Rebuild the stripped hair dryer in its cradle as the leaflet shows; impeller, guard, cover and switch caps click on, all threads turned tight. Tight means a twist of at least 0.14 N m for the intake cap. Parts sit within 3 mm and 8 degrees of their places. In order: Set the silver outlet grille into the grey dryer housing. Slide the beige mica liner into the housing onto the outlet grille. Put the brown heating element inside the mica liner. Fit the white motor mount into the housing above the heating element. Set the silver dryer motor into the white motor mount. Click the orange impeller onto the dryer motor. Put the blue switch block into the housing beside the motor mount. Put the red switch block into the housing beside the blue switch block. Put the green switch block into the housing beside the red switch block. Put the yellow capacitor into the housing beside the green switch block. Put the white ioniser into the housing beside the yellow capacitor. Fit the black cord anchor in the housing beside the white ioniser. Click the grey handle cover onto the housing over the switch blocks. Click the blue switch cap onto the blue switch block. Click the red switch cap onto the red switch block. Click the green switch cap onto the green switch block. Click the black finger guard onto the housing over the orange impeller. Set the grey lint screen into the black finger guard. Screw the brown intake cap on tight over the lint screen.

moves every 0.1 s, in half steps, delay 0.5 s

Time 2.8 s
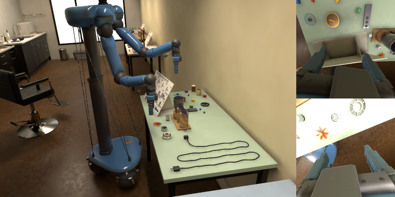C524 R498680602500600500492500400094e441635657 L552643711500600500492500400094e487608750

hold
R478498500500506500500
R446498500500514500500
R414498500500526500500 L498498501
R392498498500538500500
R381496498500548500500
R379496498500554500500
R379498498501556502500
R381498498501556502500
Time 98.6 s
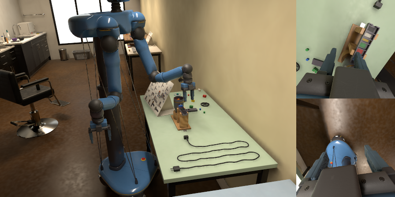C524 R421691533500600500403500477094e437652609 L573673629506599487410500457048e513640682

L593518574499430498500
L588524580502434499500
L584528584502440499500
L579530585499446498500
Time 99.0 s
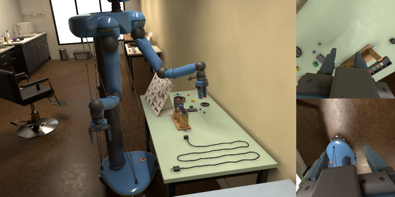C524 R421691533500600500403500477094e437652609 L599672636511599492443500418048e527631680

L570530580499456498500
L554526567502468499500
L530514540502484499500
hold
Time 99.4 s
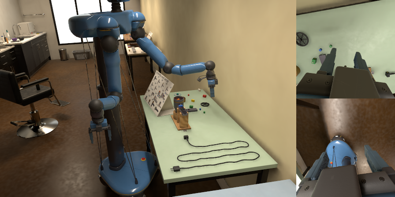C524 R421691533500600500403500477094e437652609 L620676652513599499492500400048e540622684

hold
hold
hold
hold
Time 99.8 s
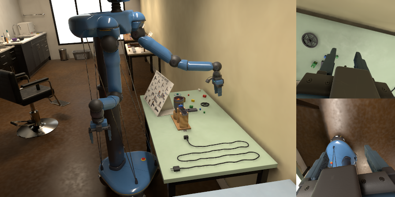C524 R421691533500600500403500477094e437652609 L633682668513599503521500402048e550611688

R500504500 L500506500
R500518500e500518500 L500518500e500518500
R500534500e500536500 L500534500e500536500
R500544500e500544500 L500544500e500544500
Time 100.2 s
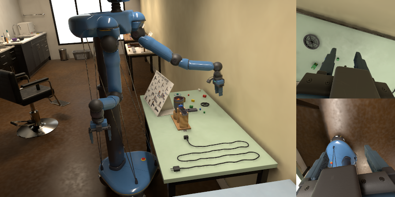C524 R421691533500600500403500477094e437652609 L633682669513599503522500402048e550612688

R500544500e500542500 L502544499e500542500
R500538500e500542500 L500538500e498544501
R500522500e499530498 L500522500e498532501
hold
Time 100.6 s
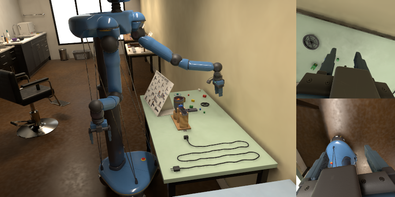C524 R421694533500600500403500477094e437656609 L633685669514599503522500402048e550616688

hold
hold
hold
hold
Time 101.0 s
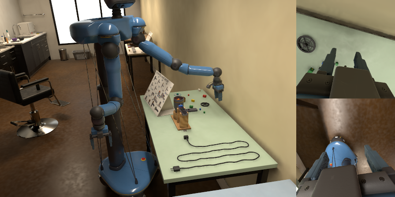C524 R421703533500600500403500477094e437665609 L634695668513599503521500402048e550624688

L495514535500496500500
L488530571500490500500
L487544595500486500500
L490548608499482498500
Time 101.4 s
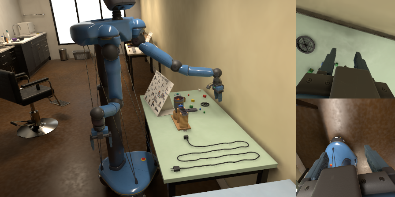C524 R421703533500600500403500477094e437665609 L634695669514599503521500402048e550624688

L492548614500478500500
L495544615500474500500
L496532616500474500500
L493522619500474500500
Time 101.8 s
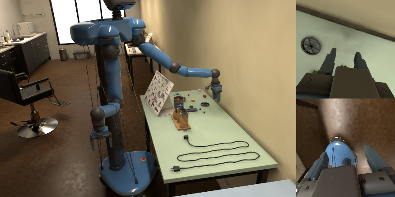C524 R421703533500600500403500477094e437665609 L632700682513599504528500404048e546631695

L490508621500474500500
L487498624500476500500
L486490622502478499500
L482488615502480499500
